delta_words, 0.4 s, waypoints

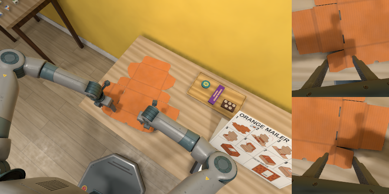R -22 995 211, -6 100 3, 90 7 -42, 78. L -276 994 328, 6 100 -3, 91 -6 -42, 78. Base. Camera 1042, -4 93 37, 100 4 0

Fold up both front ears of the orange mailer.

R left 29 up 31 away 14 tipaway 2 tipleft 5 close 13 L right 29 up 31 near 13 tipnear 2 tipright 5 close 13 B500500500
